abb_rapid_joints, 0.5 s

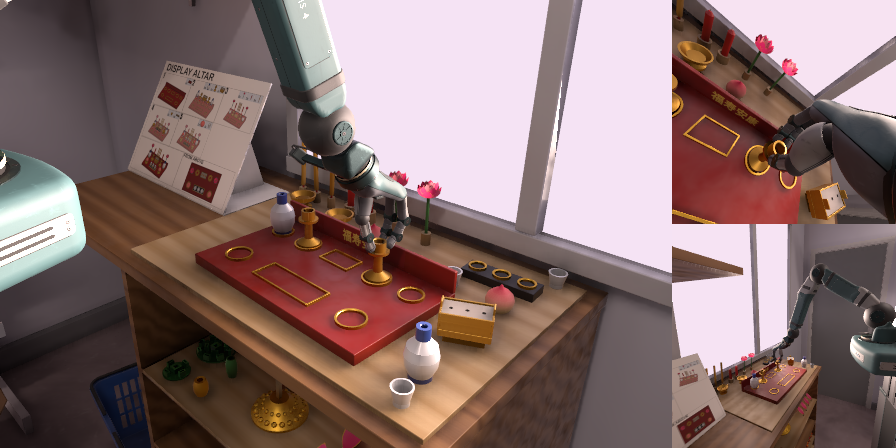R joints 25 48 112 -17 0, 562 -220 99, 0 0 -100, 90 -43 0, 17, tips 15 29 124, 24 61 126, 6 62 125. Torso joints 828. Base. Camera -196 -553 509, 80 43 -42, 48 -88 1
MoveAbsJ [25.3,48.5,111.7,-17.1,0.3], vmax, fine, tool0;
g_MoveTo 17.1;
Set_thumb [14.6,29.3,124.4];
Set_index [24.0,61.2,125.7];
Set_middle [6.4,61.5,124.7];
Set_torso [828.3];
Set_base [0.0,0.0,0.0];

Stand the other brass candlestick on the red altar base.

g_MoveTo 27.6;
Set_thumb [14.7,22.9,124.9];
Set_index [24.4,67.0,126.1];
Set_middle [6.4,67.1,125.0];
